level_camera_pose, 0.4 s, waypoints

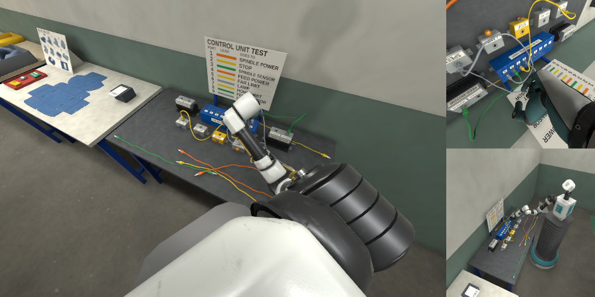R 157 486 530, 75 47 47, -66 57 49, 14, tips 17 27 107, 17 67 108, 7 44 74, -10 40 66, -21 39 60. Base. Head -33 55. Camera 730, 0 82 57, 100 0 0
R539621382575547547434557549014t500500500i500500500m500500500r500500500l500500500 B500500500 E500500

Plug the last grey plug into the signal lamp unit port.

R549626375574557536436576512014t501500499l500500499
